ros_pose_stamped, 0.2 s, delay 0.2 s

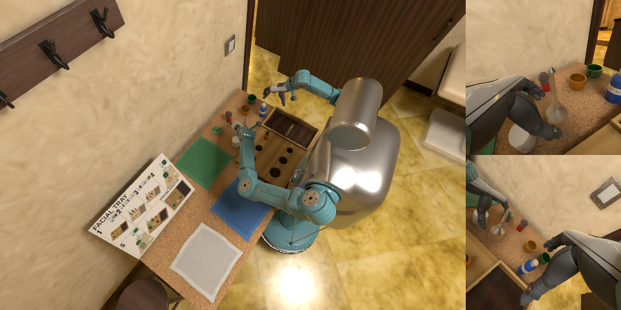R 407 -324 204, 0 0 -100, 100 0 0, 96, tips 15 -12 123, 21 106 124, 4 106 125. L 507 -147 81, -9 -49 -87, -98 17 0, 75, tips 15 -3 125, 21 -93 126, 4 -93 125. Base. Camera 198 559 1223, 21 -41 -89, -88 -48 1
right_pose: {position: {x: 0.4075, y: -0.3244, z: 0.2039}, orientation: {x: 0.707, y: 0.707, z: 0.000, w: 0.000}}
right_gripper: {position: 0.0960}
right_thumb: {thumb_x: 0.0150, thumb_y: -0.0120, thumb_z: 0.1231}
right_index: {index_x: 0.0212, index_y: 0.1056, index_z: 0.1243}
right_middle: {middle_x: 0.0040, middle_y: 0.1063, middle_z: 0.1253}
left_pose: {position: {x: 0.5074, y: -0.1471, z: 0.0812}, orientation: {x: 0.622, y: -0.740, z: 0.165, w: 0.199}}
left_gripper: {position: 0.0751}
left_thumb: {thumb_x: 0.0150, thumb_y: -0.0026, thumb_z: 0.1249}
left_index: {index_x: 0.0207, index_y: -0.0925, index_z: 0.1259}
left_middle: {middle_x: 0.0044, middle_y: -0.0929, middle_z: 0.1254}
base: {forward: 0.0000, left: 0.0000, turn_left: 0.000}

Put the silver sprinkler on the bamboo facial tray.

left_pose: {position: {x: 0.5048, y: -0.1621, z: 0.0520}, orientation: {x: 0.622, y: -0.739, z: 0.165, w: 0.199}}
left_gripper: {position: 0.0678}
left_thumb: {thumb_x: 0.0150, thumb_y: -0.0088, thumb_z: 0.1245}
left_index: {index_x: 0.0209, index_y: -0.0878, index_z: 0.1255}
left_middle: {middle_x: 0.0044, middle_y: -0.0891, middle_z: 0.1254}
